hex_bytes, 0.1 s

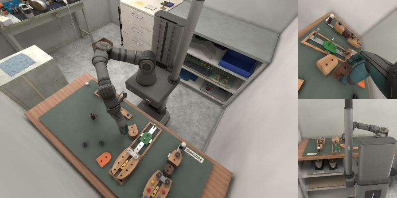R -86 680 289, 0 100 1, 50 1 -87, 33, tips 13 16 105, 18 61 105, 4 61 105. Base. Camera 773, 5 82 57, 100 -7 0

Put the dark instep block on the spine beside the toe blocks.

8279308127F27F86FCC5C800800800800800800800800800800800800
